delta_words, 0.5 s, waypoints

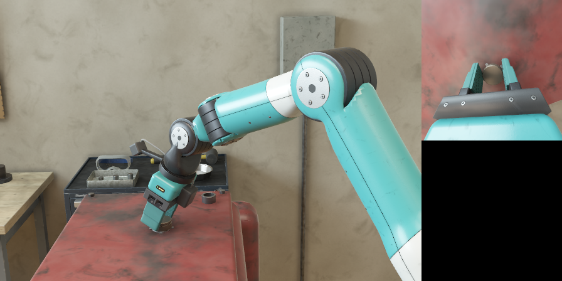R -115 415 980, -40 90 19, 42 0 91, 39. Camera 441, -1 26 97, 100 3 0

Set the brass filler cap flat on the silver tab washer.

R down 2 cw 1 open 29
